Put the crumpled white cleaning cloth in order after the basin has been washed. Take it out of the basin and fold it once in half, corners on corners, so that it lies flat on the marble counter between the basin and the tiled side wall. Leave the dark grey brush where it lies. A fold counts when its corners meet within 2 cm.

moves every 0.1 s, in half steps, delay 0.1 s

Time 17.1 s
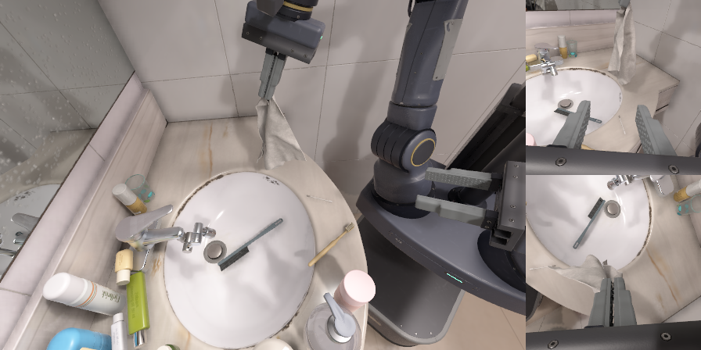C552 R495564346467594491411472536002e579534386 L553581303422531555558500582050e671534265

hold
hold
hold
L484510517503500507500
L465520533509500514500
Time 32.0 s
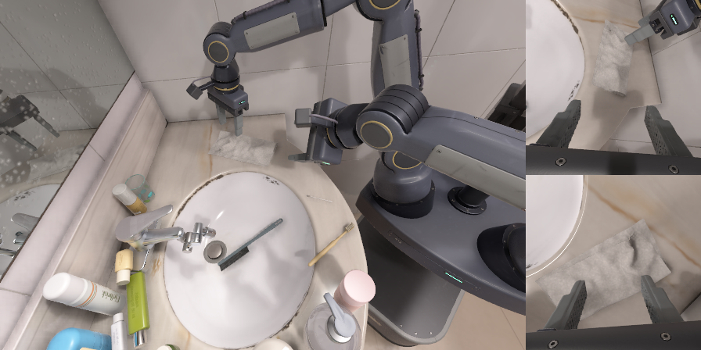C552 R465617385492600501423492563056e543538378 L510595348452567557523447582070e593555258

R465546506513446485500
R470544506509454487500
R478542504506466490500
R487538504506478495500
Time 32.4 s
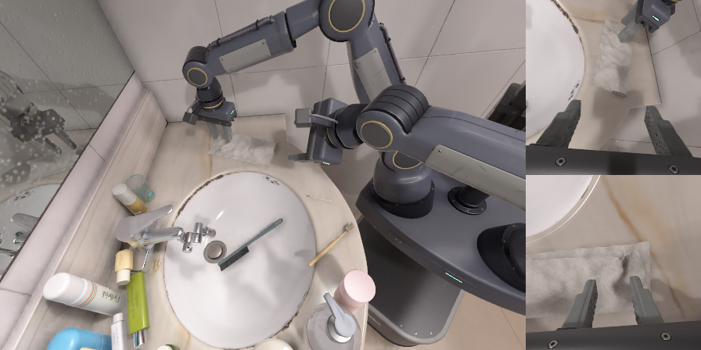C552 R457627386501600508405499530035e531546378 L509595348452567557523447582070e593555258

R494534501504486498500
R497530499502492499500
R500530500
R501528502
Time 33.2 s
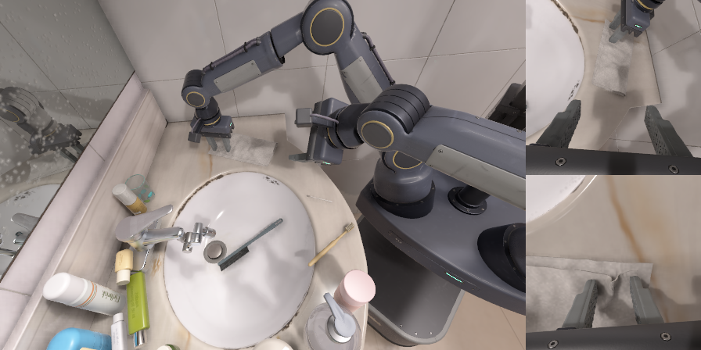C552 R455636387502599510402500521043e526549378 L510595348452567557523447582070e593555259

R493508503
R495508503
R496508502
R499508503
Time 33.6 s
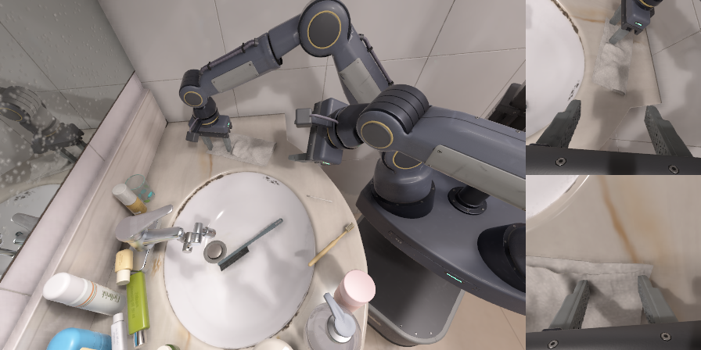C552 R453636387502599510402500521053e525550378 L510595348452567557523447582070e592555259

R501508511
R501508520
R501508526
R503504525
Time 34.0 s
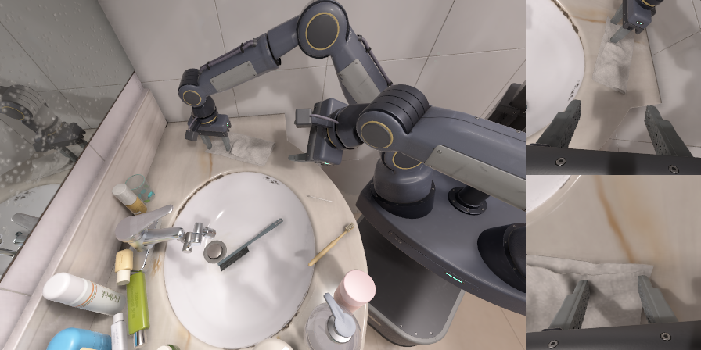C552 R452636390502600510402500521053e525550379 L510595348452567557523447582070e592555259

R504486518
R506460508500502500540
R512434501499506507540
R525422497497512512540
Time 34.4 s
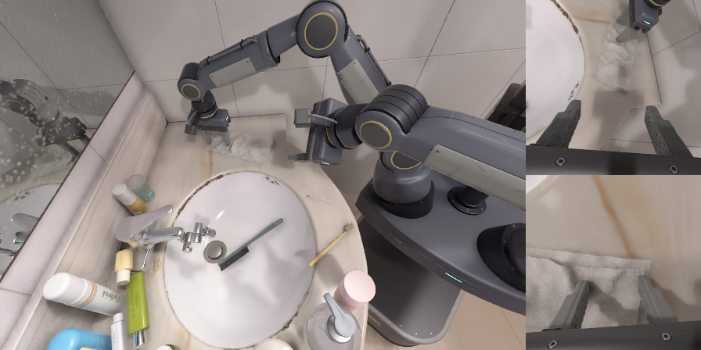C552 R453632392502600509402500522053e528548379 L509595348452567557523447582070e593555259

R539412494493520521540
R549410492490526529540
R556408493489530532540
R556414493489528532540
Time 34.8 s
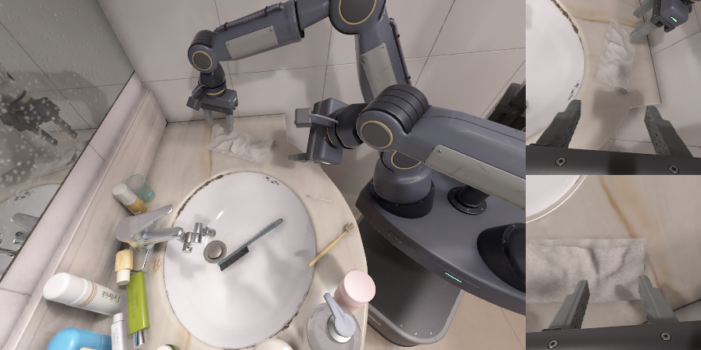C552 R461614391485599505408484537060e549536378 L510595348452567557523447581070e593555258

R546430493490522525533
R533448495493516517500
R517474498497508508500
hold
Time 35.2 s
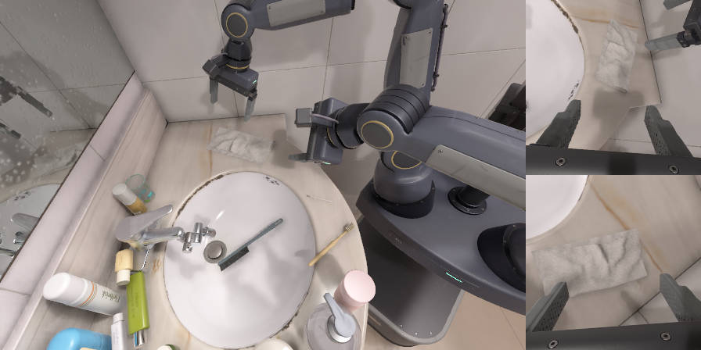C552 R469601390470595503419473551100e564532376 L510595348452567557523447582070e592555259

hold
R502498499500500500500
hold
hold
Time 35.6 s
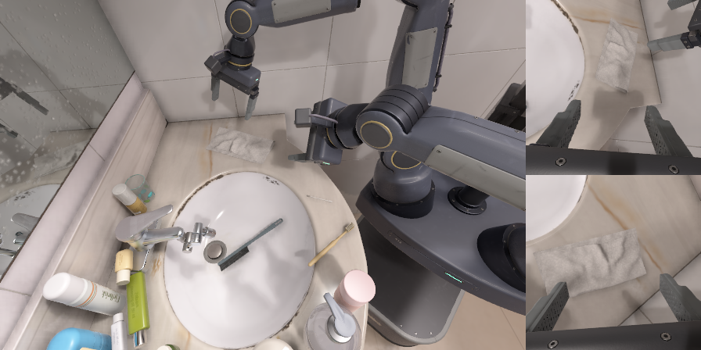C552 R469600390469595503419472552100e564531376 L509595348452567557523447582070e593555259

hold
hold
hold
hold
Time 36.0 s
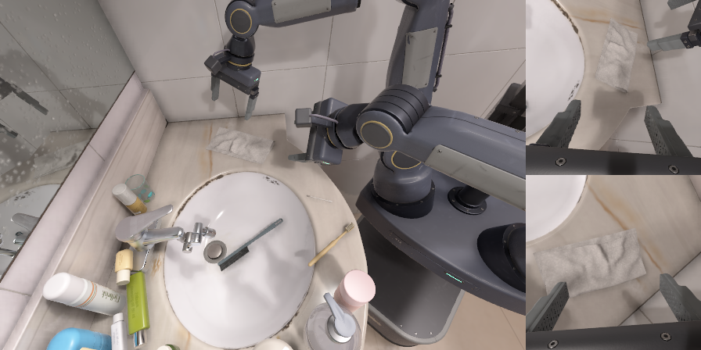C552 R469600390469595503419472552100e564531376 L510595348452567557523447582070e593555259

hold
hold
hold
hold
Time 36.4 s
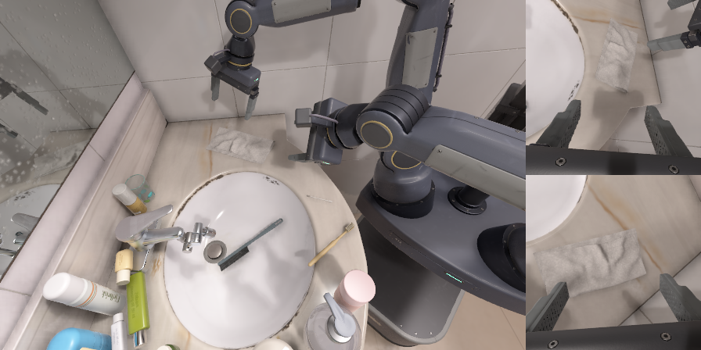C552 R469600390469595503419472552100e564532376 L510595348452567557523447582070e593555259

done
